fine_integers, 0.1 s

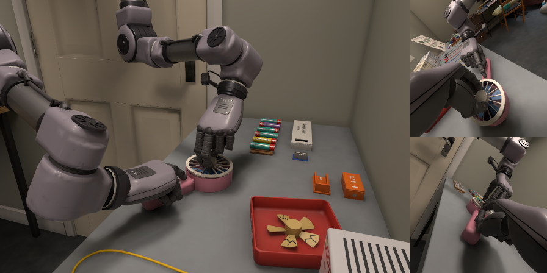R 424 6 7, -3 45 -89, 2 89 45, 0, tips 32 79 91, 26 110 121, 5 41 64, -11 38 58, -27 36 54. L 423 133 56, -6 -3 -100, -30 95 -1, 24, tips 15 -26 124, 22 -65 125, 5 -64 125, -12 -43 56, -28 -40 51. Base. Camera 807 -284 343, -64 67 -38, 73 69 0
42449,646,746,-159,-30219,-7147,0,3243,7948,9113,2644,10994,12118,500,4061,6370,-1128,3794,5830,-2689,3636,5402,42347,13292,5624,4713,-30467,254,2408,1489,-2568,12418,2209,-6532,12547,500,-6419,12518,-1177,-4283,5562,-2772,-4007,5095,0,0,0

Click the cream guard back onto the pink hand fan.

42252,542,-46,-169,-30287,-7039,0,3230,6840,10325,2644,10901,12142,500,4063,6360,-1111,3798,5821,-2660,3644,5393,42313,13263,5322,4763,-30824,260,917,1780,-5322,11517,2107,-5021,12073,500,-5176,12006,-1159,-4228,5612,-2733,-3940,5141,-13,-15,0
